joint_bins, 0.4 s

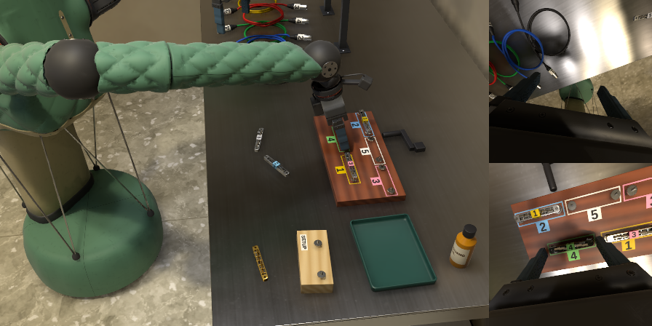R joints 112 8 -117 68 -65 62 17, 965 110 41, 21 15 -97, 59 -81 0, 93. L joints 121 55 -96 121 115 -97 67, 600 229 196, 0 0 -100, 0 -100 0, 110. Torso joints 471. Camera 1335 -841 882, -42 60 -68, 85 52 -6

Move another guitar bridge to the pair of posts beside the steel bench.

129 128 129 128 129 130 127 216 128 128 128 128 128 128 128 255 128
